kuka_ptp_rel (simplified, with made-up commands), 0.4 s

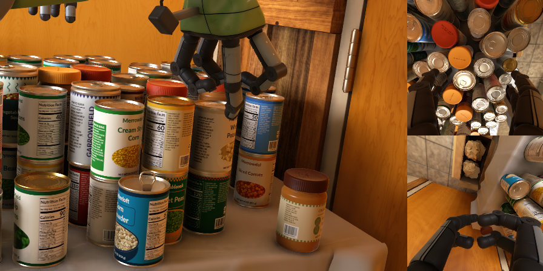R joints -30 30 20 69 130 129 53, 601 88 262, 27 9 -96, -34 94 -1, 0, tips 0 -1 147, 18 11 108, -18 11 108, -18 -11 108. L joints 35 -4 96 25 71 -160 126, 447 453 342, 0 0 -100, 0 -100 0, 126, tips 18 74 147, 18 -74 147, -18 -74 147, -18 74 147. Torso joints 768. Camera 309 -477 375, 41 88 -23, 91 -40 10

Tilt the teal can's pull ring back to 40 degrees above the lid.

R: PTP_REL {A1 -5.07, A2 -7.36, A3 -2.76, A4 8.65, A5 8.18, A6 -17.06, A7 2.45}
L: PTP_REL {A1 0.01, A2 0.04, A3 -0.05, A4 0.00, A5 -0.01, A6 0.01, A7 -0.02}
